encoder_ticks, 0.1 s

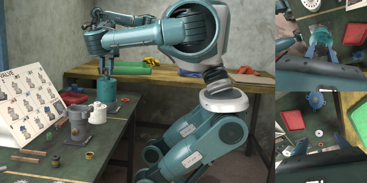R joints 89 50 -80 81 -92 99 -142, 530 -323 875, 0 0 -100, -14 -99 0, 85. L joints 78 -2 -79 84 77 -99 148, 404 -95 818, 0 -1 -100, 90 -43 0, 37. Torso joints 265. Base. Camera 77 1071 1057, 14 -95 -26, -99 -16 5
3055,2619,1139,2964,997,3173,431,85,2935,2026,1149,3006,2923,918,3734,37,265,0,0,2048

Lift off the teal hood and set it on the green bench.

3057,2619,1139,2964,997,3175,432,85,2959,2028,1155,3010,2947,909,3739,32,264,0,0,2048
